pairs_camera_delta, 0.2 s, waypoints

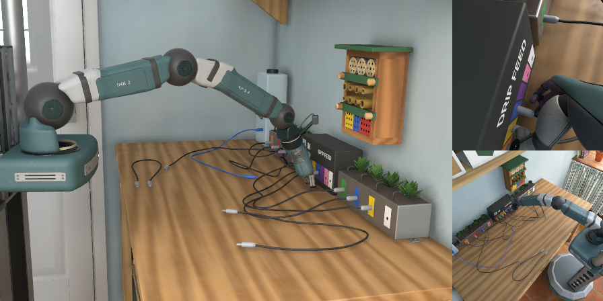R 272 74 1693, 39 39 83, 11 88 -46, 32, tips 16 14 109, 16 79 109, 6 43 74. Base. Camera 479, 2 -97 -22

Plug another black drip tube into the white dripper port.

position x=-5 y=-4 z=-8 rotation rx=+0.0 ry=+0.5 rz=+0.1 grip=+1 thumb thumb_x=+0 thumb_y=+0 thumb_z=+0 index index_x=+0 index_y=+0 index_z=+0 middle middle_x=+0 middle_y=+0 middle_z=+1 | base forward=+0 left=+0 turn_left=+0.0
